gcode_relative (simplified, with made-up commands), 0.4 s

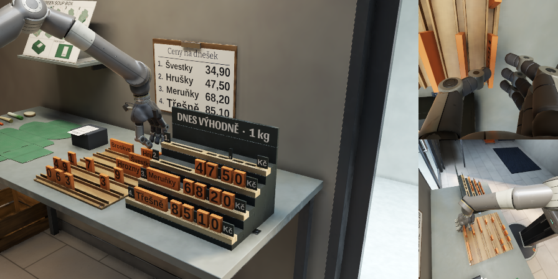R 748 13 956, 16 4 -99, 96 24 17, 19, tips 0 -6 173, 30 39 178, 0 36 178, -30 37 178. Camera -56 -1275 1517, 61 71 -34, 76 -65 0

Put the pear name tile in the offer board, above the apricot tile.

G91 G1 X0.9 Y0.0 Z-9.1 A0.0 B0.0 C0.0 S19.1
